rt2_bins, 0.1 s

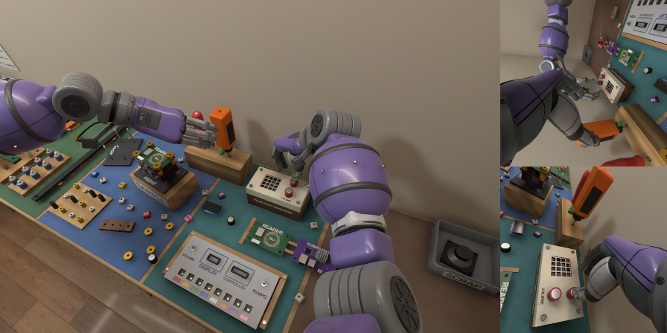R 622 -35 100, 0 -1 -100, 48 88 -1, 32, tips 15 22 125, 24 69 125, 7 69 125, -10 40 66. L 530 154 231, 71 -8 -70, 8 100 -3, 80, tips 15 1 124, 21 -94 125, 4 -94 126, -13 -95 122. Base. Camera 182 -197 630, 58 36 -74, 45 -89 -7

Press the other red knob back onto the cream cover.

0 128 128 131 128 128 128 180 128 128 128 128 128 128 128 128 128 128 128 128 128 128 128 128 128 128 43 128 128 128 128 128 128 128 128 128 128 128 128 128 128 128
